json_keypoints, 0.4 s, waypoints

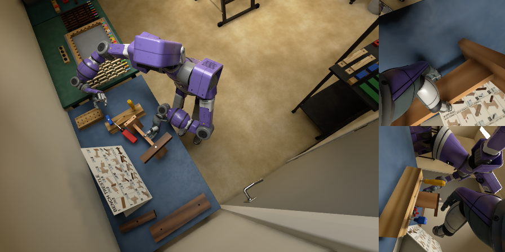R 389 -400 980, 64 68 -37, -63 73 26, 29, tips 15 15 125, 15 76 126, 6 43 75, -10 40 66. L 411 -47 891, 97 -25 -1, 0 -2 100, 63, tips 15 -9 124, 21 -87 126, 4 -87 125, -13 -87 122. Base. Camera 585 457 2111, -29 -23 -93, -50 87 -6
{"right": {"points": [312.5, -481.2, 1024.7, 404.3, -418.0, 973.8, 373.3, -381.9, 986.6], "thumb": [15.5, 15.4, 124.7], "index": [15.4, 75.9, 125.6], "middle": [6.1, 43.5, 74.8], "ring": [-9.8, 40.3, 66.0]}, "left": {"points": [295.2, -16.5, 891.6, 411.4, -47.4, 932.4, 411.2, -45.9, 849.4], "thumb": [14.9, -8.9, 124.3], "index": [21.0, -86.8, 125.6], "middle": [3.8, -87.1, 125.1], "ring": [-13.0, -87.2, 121.8]}, "base": [0.0, 0.0, 0.000]}

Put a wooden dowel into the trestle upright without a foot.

{"right": {"points": [336.4, -495.0, 1030.7, 422.1, -444.7, 961.7, 409.5, -418.4, 972.2], "thumb": [15.4, 26.2, 124.2], "index": [15.4, 63.8, 125.6], "middle": [6.0, 43.1, 74.9], "ring": [-10.3, 39.7, 66.2]}, "left": {"points": [294.9, -16.6, 892.2, 411.0, -47.3, 926.0, 411.1, -46.1, 858.0], "thumb": [18.6, -62.9, 106.2], "index": [20.5, -53.4, 119.6], "middle": [5.0, -67.7, 122.0], "ring": [-13.4, -79.1, 121.8]}, "base": [0.0, 0.1, 0.000]}
